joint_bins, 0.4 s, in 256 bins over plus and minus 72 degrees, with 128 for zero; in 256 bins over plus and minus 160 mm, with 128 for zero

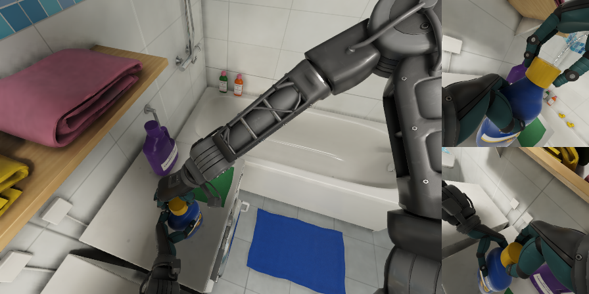R joints 132 35 -146 125 77 -16 39, 442 -86 337, -1 -1 -100, 58 81 -1, 42, tips 15 19 124, 21 77 125, 4 75 125, -12 70 122. L joints 1 19 -47 114 -10 -36 97, 438 -84 232, 21 -86 -47, -97 -24 0, 58, tips 14 -15 124, 20 -88 126, 3 -89 126, -13 -88 122. Torso joints 566. Base. Camera 216 -48 871, 45 -39 -81, -65 -76 0

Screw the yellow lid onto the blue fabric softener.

112 140 147 134 101 98 164 70 128 128 128 128 128 128 128 128 128 128 128 128 126 126 129 128 126 127 129 114 128 128 128 128 128 128 128 128 128 128 128 128 129 128 128 128
